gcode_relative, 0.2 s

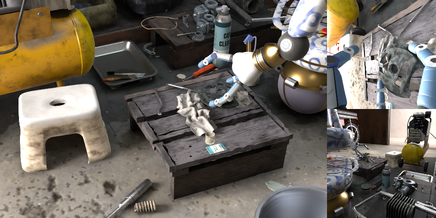R 337 437 217, 76 -11 -65, -64 7 -76, 116, tips 0 -60 147, 60 34 146, -60 33 146. Camera 96 1544 949, 27 -76 -59, -94 -33 0

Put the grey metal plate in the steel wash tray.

G91 G1 X37.8 Y-27.3 Z-0.7 A0.1 B0.0 C1.4 S100.8
